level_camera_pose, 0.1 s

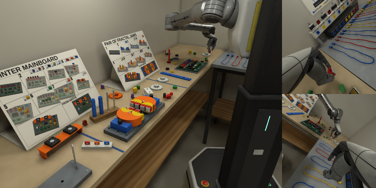R 870 350 1480, 0 100 0, -81 0 59, 21, tips 14 25 134, 16 77 135, 7 47 80, -11 44 71. L 564 455 1692, 0 100 0, -80 0 -60, 10, tips 15 -31 134, 17 -67 136, 7 -47 73, -11 -44 64. Base. Camera 533, 0 45 89, 100 0 0
R718588620500600500419500559021t500500500i500500500m500500500r500500500 L641614673500600500420500440010t500500500i500500500m500500500r500500500 B500500500

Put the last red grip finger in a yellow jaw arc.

L636605668500600500420500440000t501492498i501508498m500500498r500499499
